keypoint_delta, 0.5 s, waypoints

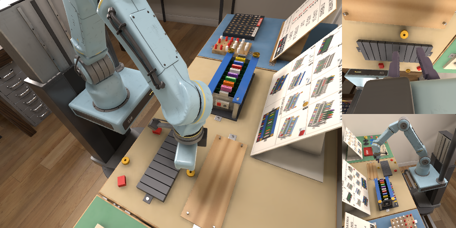R -2 459 254, 0 100 0, -19 0 -98, 34. Base. Camera 567, -9 76 65, 99 11 0

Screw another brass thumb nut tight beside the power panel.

R500591496500500502500501502 B500500500
